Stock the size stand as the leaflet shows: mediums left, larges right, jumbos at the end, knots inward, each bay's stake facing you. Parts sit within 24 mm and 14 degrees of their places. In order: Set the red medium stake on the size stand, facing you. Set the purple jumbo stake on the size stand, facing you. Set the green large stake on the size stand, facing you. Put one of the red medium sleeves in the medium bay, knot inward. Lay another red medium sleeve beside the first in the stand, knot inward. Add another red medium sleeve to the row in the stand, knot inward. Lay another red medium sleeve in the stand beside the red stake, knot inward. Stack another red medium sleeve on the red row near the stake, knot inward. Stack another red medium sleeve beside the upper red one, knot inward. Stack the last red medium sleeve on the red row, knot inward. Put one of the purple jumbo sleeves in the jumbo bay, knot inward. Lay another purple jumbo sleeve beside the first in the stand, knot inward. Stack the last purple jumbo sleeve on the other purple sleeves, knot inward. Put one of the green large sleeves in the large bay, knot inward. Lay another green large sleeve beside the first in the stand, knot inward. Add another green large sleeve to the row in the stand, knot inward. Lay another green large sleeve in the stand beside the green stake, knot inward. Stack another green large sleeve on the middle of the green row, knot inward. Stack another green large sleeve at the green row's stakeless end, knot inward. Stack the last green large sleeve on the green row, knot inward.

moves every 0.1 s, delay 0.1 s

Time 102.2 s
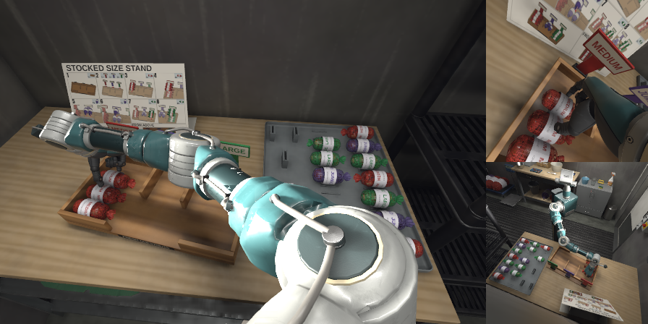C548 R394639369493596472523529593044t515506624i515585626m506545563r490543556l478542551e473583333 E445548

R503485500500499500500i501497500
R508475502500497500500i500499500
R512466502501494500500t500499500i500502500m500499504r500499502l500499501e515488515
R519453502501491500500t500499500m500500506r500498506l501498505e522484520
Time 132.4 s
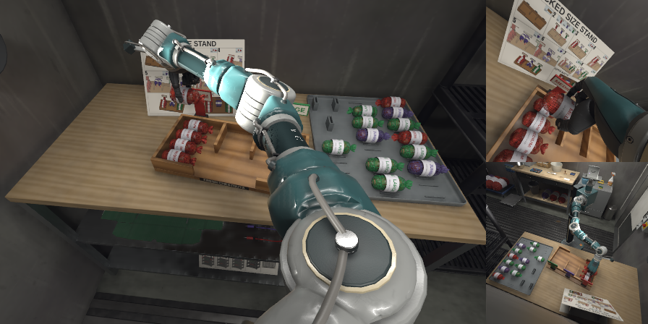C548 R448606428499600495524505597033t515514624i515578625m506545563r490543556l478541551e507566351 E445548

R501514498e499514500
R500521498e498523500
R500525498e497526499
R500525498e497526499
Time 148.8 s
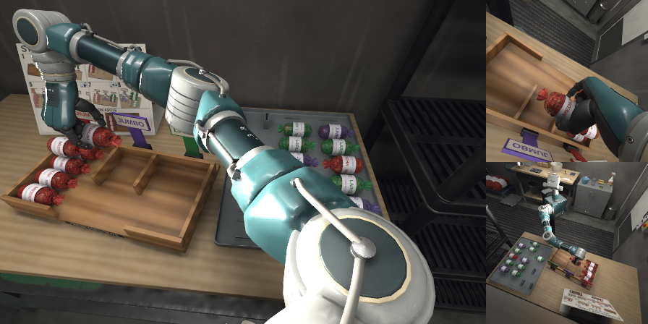C548 R402596364509595529475530408033t515513624i515578626m506545562r490542556l478542551e473557341 E445548

R491509497501495501500
R498504498
hold
hold
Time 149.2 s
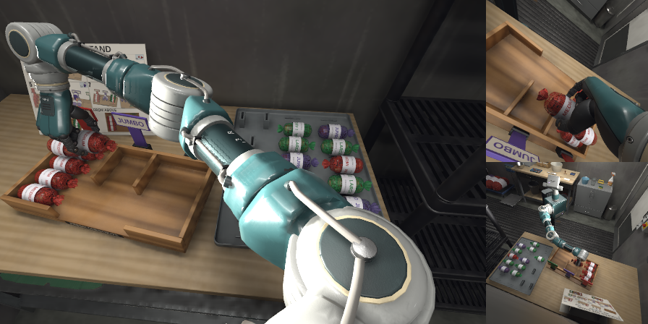C548 R400599364507595530478531407033t515513624i515578626m506545562r490542556l478542551e470557338 E445548

hold
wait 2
R503499498
Rt502518498r500501500
hold
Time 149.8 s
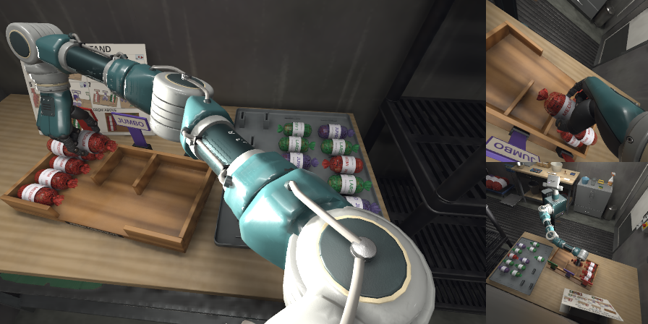C548 R400599364507595530478531407033t515513624i515578626m506545562r490542556l478542551e471557339 E445548

R501499499
hold
hold
B504503500
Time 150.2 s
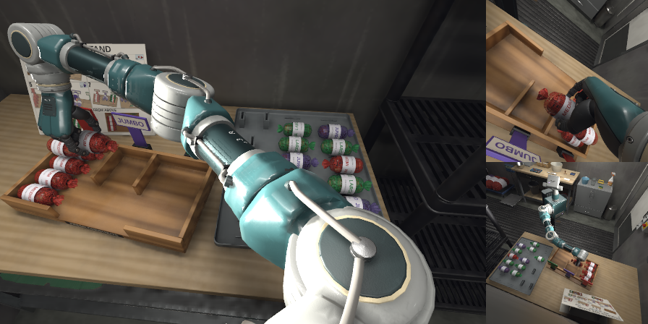C548 R400599364507595530478531407033t516513625i515578626m506545562r490543556l478542551e471557339 E445548

B512508500
B524515500
R497500497500500499500 B534522500
B542527500
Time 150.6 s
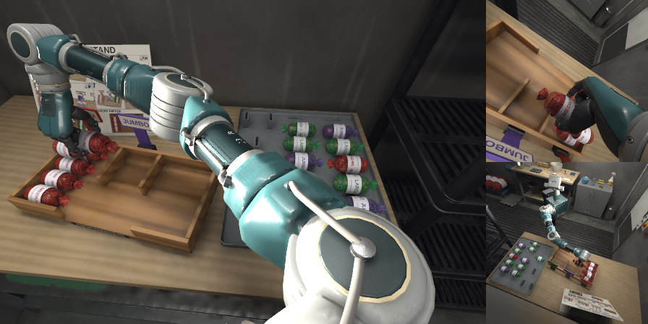C548 R399599364507595530478531407033t516513625i515578626m506545562r490543556l478542551e468557338 E445548

B545529500
B544528500
R504498499 B539525500
B532520500
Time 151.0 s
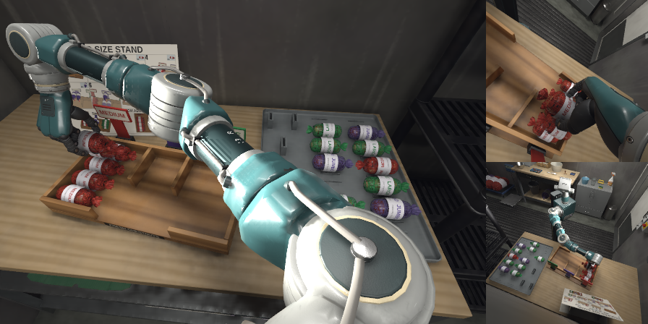C548 R400599364508595530478531407033t516513625i515578626m506545562r490543556l478542551e471557339 E445548

B522514500
B510507500
hold
hold
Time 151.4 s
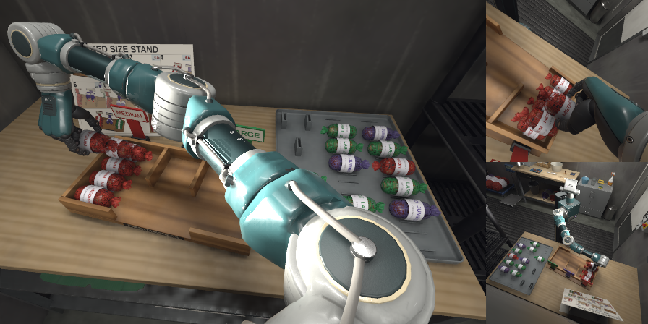C548 R401599364507595530478531407033t516513625i515578626m506545562r490543556l478542551e472557339 E445548

hold
hold
hold
hold
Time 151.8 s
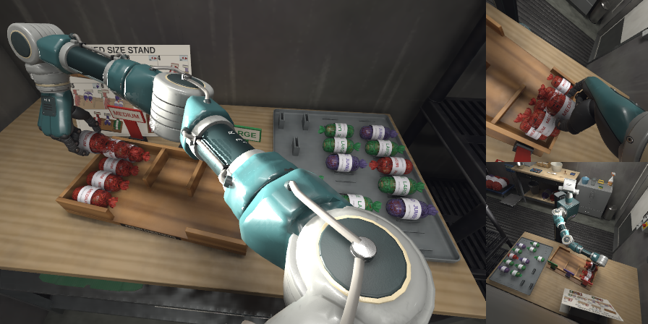C548 R400599364507595530478531407033t516513625i515578626m506545562r490543556l478542551e470557339 E445548

hold
hold
hold
hold
R501505497
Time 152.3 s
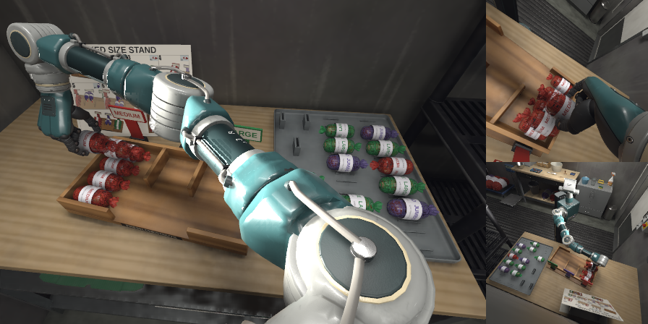C548 R400599364507595530478531407033t516513625i515578626m506545562r490543556l478542551e470557339 E445548

R502513495500499501500
R503522494
R503527494501499501500
R502528495501499501500
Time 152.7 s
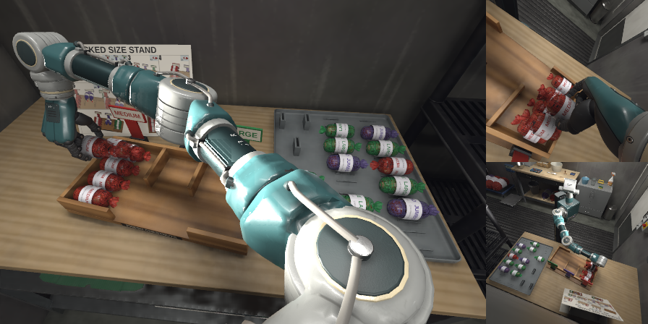C548 R401606363506595530479531407033t516513625i515578626m506545562r490543556l478542551e473563340 E445548

R501525496
R501518497500499501500t500518497
R501513498t500514498i501486498
R501507498t500505500i500495500
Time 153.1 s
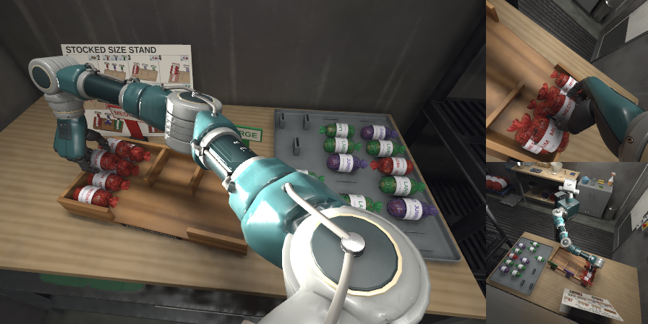C548 R401615362505595531480531407033t516513625i515578626m506545562r490543556l478542551e474567340 E445548

R501504498t500499500i500501500
R500500498t500499500i500501500
Rt500498500i500502500
Rt500498500i500502500
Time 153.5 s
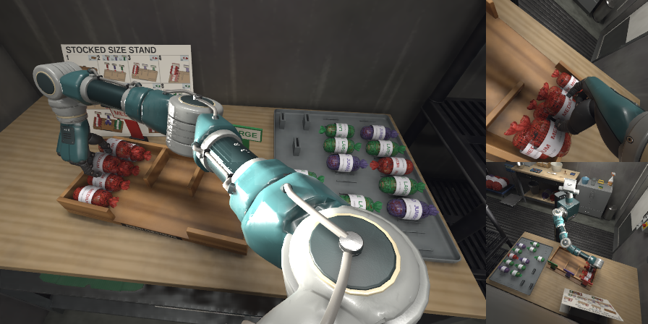C548 R401617362505595531480531407036t515511625i515580626m506545562r490543556l478542551e474568339 E445548

Rt500497500i500503500
Rt500497500
Rt500497500
Rt500497500
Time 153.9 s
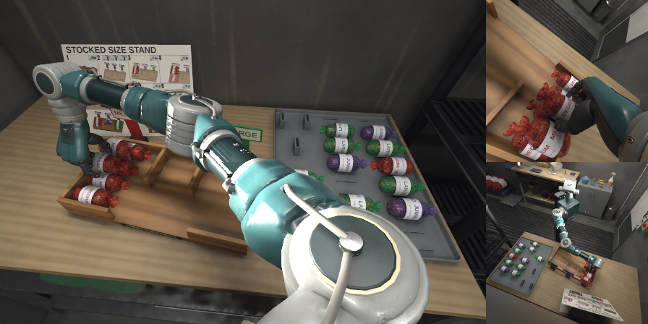C548 R401617362505595531480531407039t516509625i515583626m506545562r490543556l478542551e474568340 E445548

hold
hold
hold
R502500499
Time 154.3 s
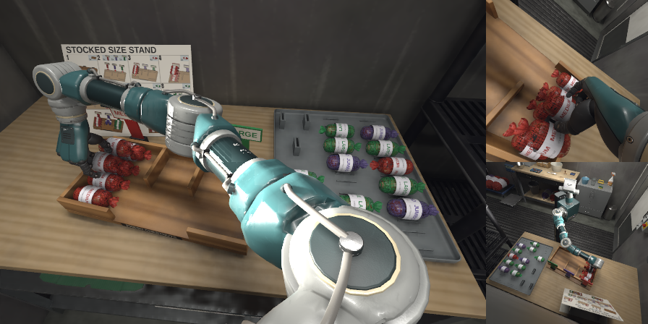C548 R401617362505595531480531407041t516508625i515583626m506545562r490543556l478542551e474568340 E445548

Rt501498500
hold
hold
hold
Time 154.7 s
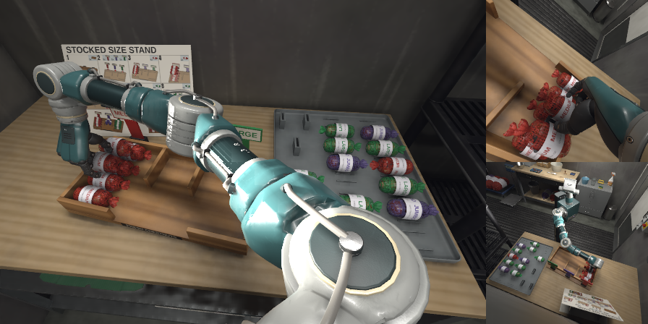C548 R401617362505595531480531407041t516508625i515583626m506545562r490543556l478542551e474568340 E445548

R501494498
R501488495
R506482492t500500499
R513480489500501500500t499502500i500502500m500499512r500497510l501497508
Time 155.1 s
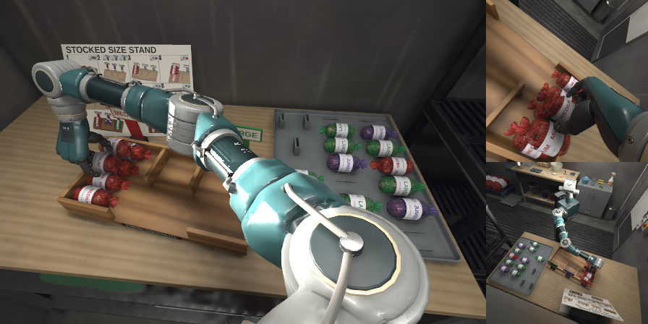C548 R401614361505595531480531407042t517507625i515583626m506545562r490543556l478542551e476567341 E445548

R525480488e530499515
R537483487500502500500e541501519
R551491488499503500500t499501500
R560498489499504500500l500500501
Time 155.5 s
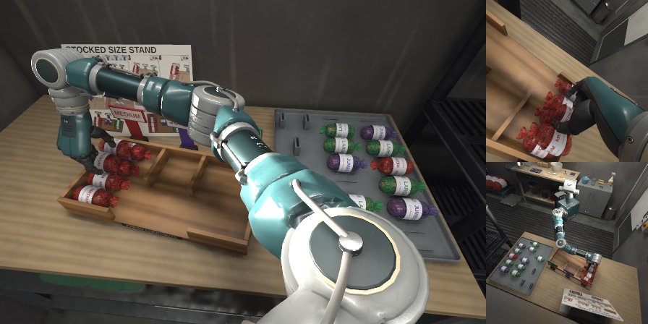C548 R413607357505595531478532408041t516508625i515584626m506544574r490540566l479539559e492568348 E445548

R566502491499506500500
R568503492499508500500
R569504493498509500500
R569504494498509500500
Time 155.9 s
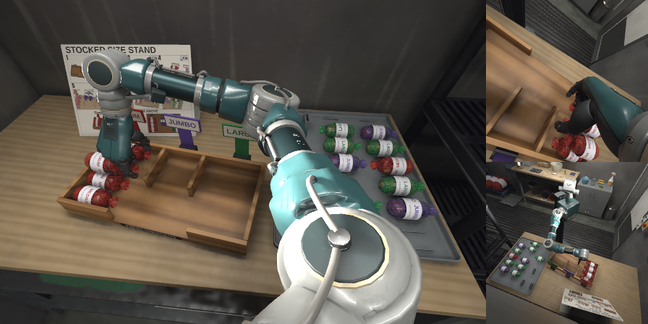C548 R439608354507595530470531410040t515509625i515584626m506544574r490540566l478539559e521570351 E445548

R569504494498509500500e575482492
R568503495499510500500e575473486
R568502496498513500500
R568502498498516500500
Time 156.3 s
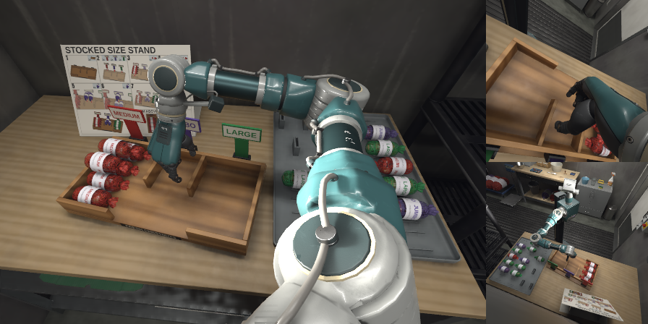C548 R466610352510596527458529414040t515509625i515585626m506544574r490540566l478539559e551560346 E445548

R568502501498519501500
R568501503498521501500
R569500504498523501500
R569500504498524501500e542455450
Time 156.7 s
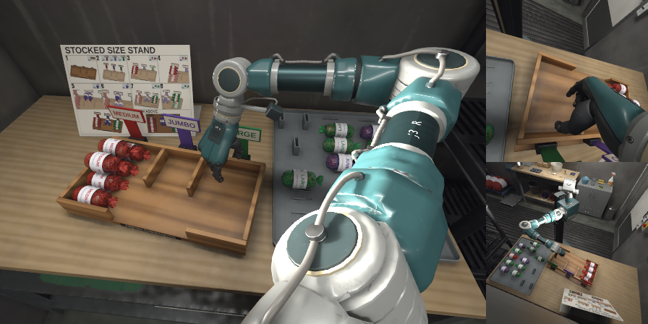C548 R494610352516597520436526428040t515509625i515585626m506544574r490540566l478539559e574539329 E445548

R569501505498525502500
R568501505498526503500
R568500507499529502500
R567500509499532502500
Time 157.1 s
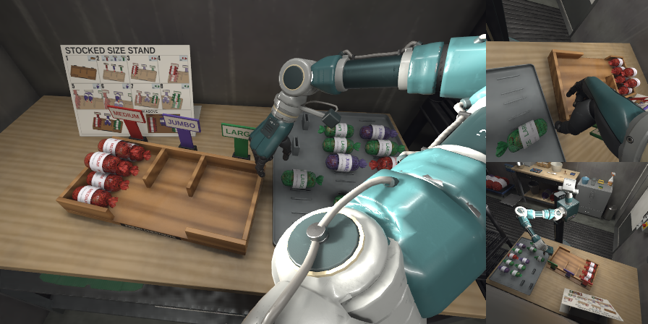C548 R521611354518598511413521455040t515509625i515585626m506544574r490540566l479539559e587526308 E445548

R566500511499535503500
R566500513499538504500
R566499514500541504500
R565499514501542504500
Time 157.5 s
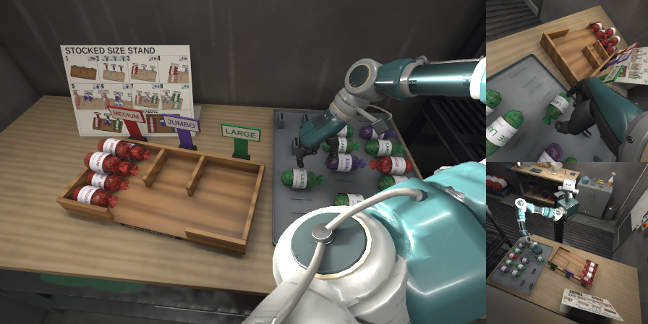C548 R549611359516599500401516503040t515509625i515585626m506544574r490540566l479539559e593523292 E445548

R564500514501542503500
R563501514502542503500e505501481
R561502514503542503500e503500486
R558504514503542503500e502500491
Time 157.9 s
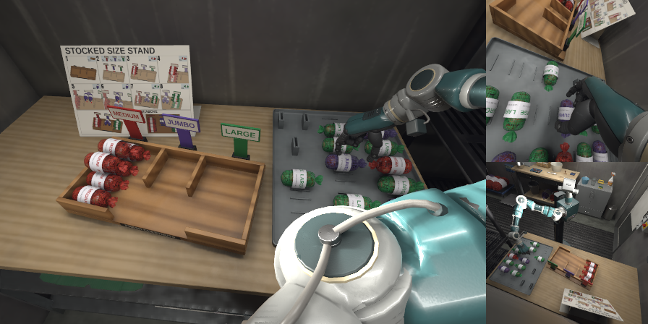C548 R575612365508599494420510559040t515509625i515585626m506544574r490540566l478539559e595523282 E445548

R554507515504542502500e502503496
R550509516504541501500e502506501
R545511515504539501500
R539512513504536500500e498501513
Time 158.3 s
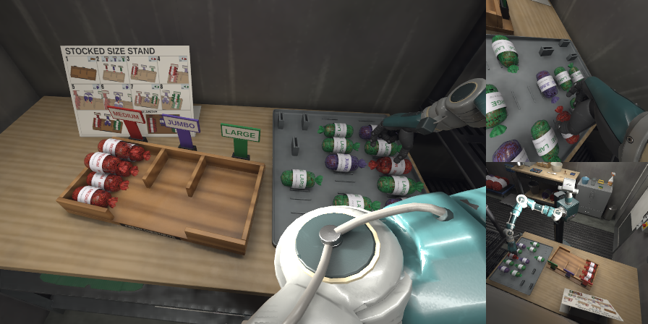C548 R597615371501600496466504594040t515509625i515585626m506544574r490540566l479539559e595524281 E445548

R531512511504530499500
R522511509503522499500
R512510506502513499500
R506507503501507499500e500506509
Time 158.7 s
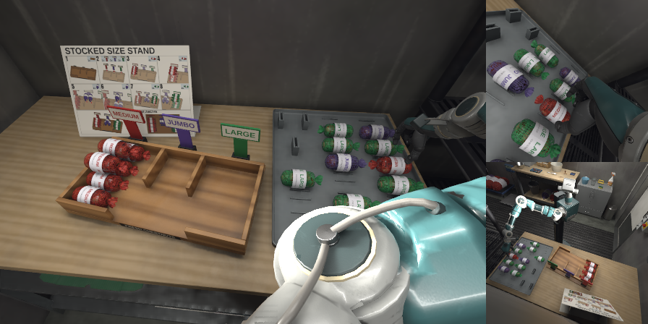C548 R610620375499600500504500600040t515509625i515585626m506544574r490540566l479539559e594523287 E445548

hold
hold
R498500500500500500500
R498500500
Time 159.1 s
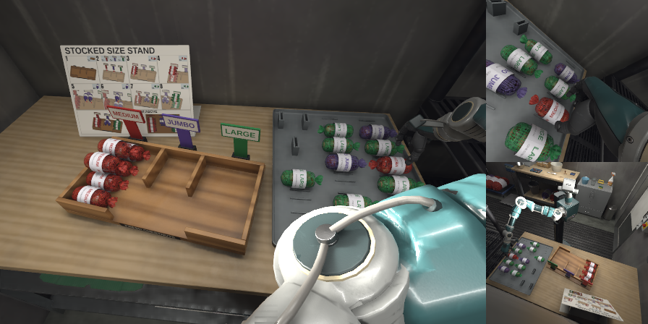C548 R611621376500600500508500600040t515509625i515585626m506544574r490540566l479539559e594523287 E445548

hold
hold
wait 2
R497499500
R496499500
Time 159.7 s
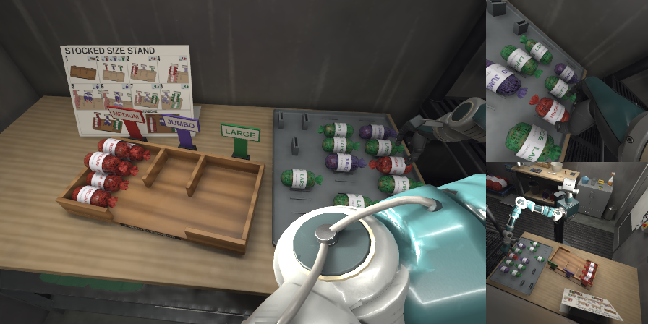C548 R611621376500600500508500600040t515509625i515585626m506544574r490540566l479539559e594523287 E445548

R496499501
hold
hold
hold
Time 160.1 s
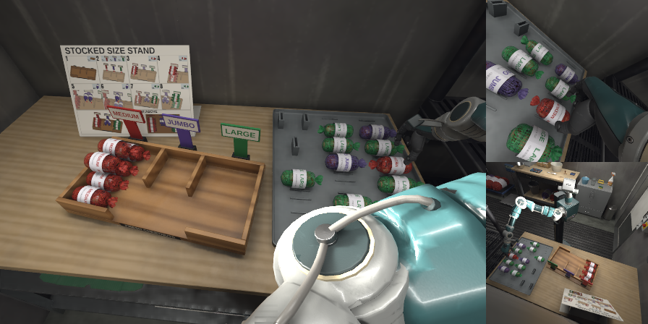C548 R611621376500600500508500600040t515509625i515585626m506544574r490540566l479539559e594523287 E445548

R497507499
R497515499
R497523500
R497525501
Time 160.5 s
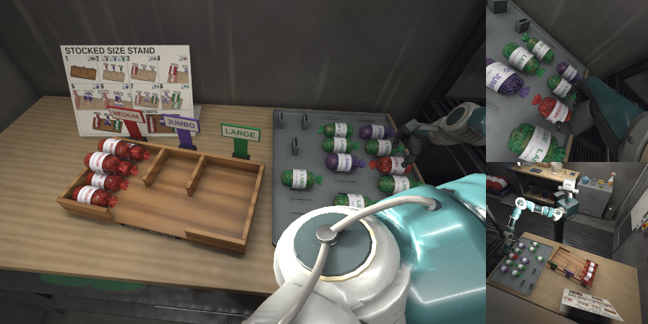C548 R610627376499600500508500600040t515509625i515585626m506544574r490540566l479539559e595526289 E445548

R497522500
R498516499t500502500i500498500
R499509499t500504500i500496500
R499504499t500504500
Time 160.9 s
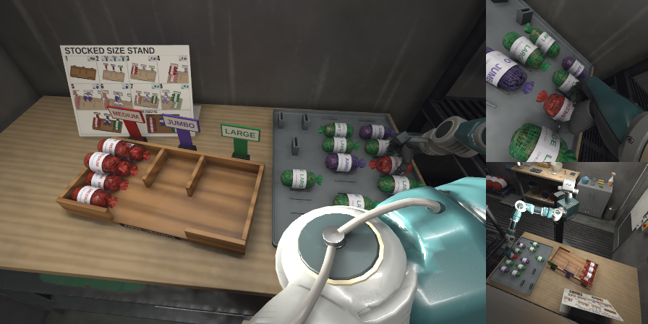C548 R610634376500600500508500600038t515510625i515583626m506544574r490540566l479539559e595531290 E445548

Rt500499500i500496500
Ri500495500
Ri500499500
Rt500507499i500495499m500500499r500500499
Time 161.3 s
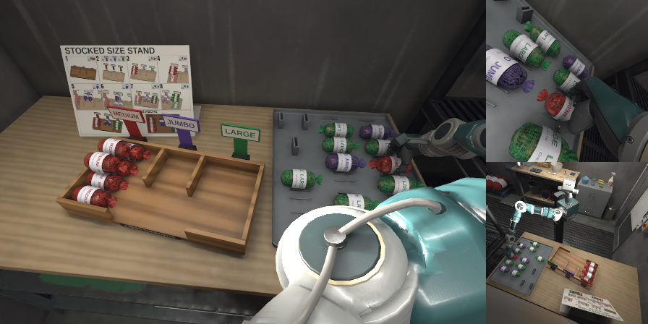C548 R610634376500600500508500600037t515510625i515579626m506544574r490540566l479539559e596532290 E445548

Rt501514499i501489498m500500497r500500497l501501498
Rt501520498i502483497
Rt501518498m500500497r500500497l501501497
Rt501519498i502482497m500500497r500500497
R498498500m500500497r500500497l500500498
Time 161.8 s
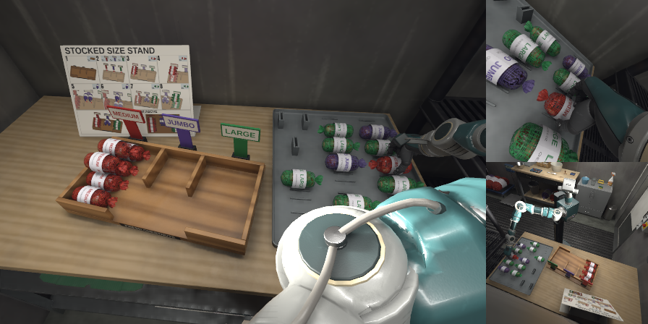C548 R610634376500600500508500600033t515513624i516578625m506544570r490540563l479540557e596532291 E445548

R498493500m500500497r500500497l500500498
R498487500t501518497m500500497l500500498
R498477499m500500497r500501497l500501498
R497469498500497500500
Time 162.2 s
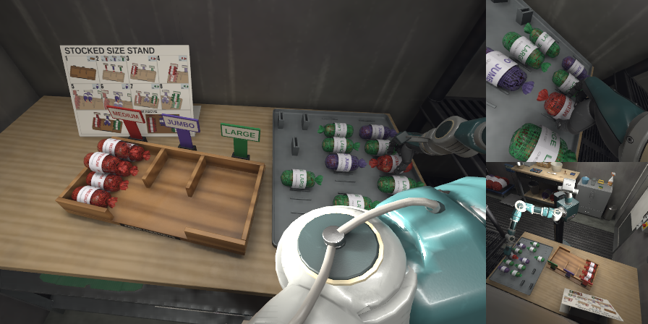C548 R610631376500600500508500600033t515513625i516578625m506544566r490540560l479540554e595528289 E445548

R494461497499491500500m500500497r500501498l500501498
R490458496498484500500e504497480
R486459495497476500500e506506481
R482462494497469500500m500501499r500501499l500501499e507514485
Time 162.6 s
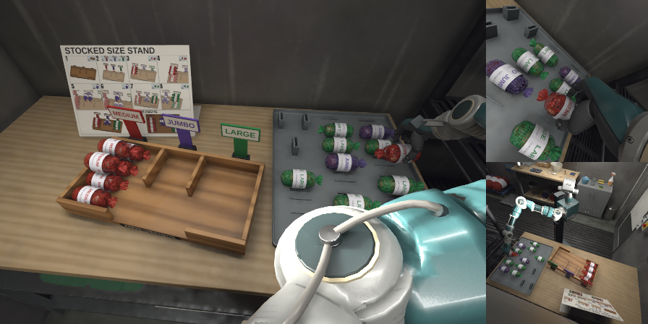C548 R607616375500600498492502600033t515513624i516578625m506544563r490541557l478541552e596525281 E445548

R479465493496463499500
R477466492496461498500
R474468491496460498500r500501499
R470471490496460498500
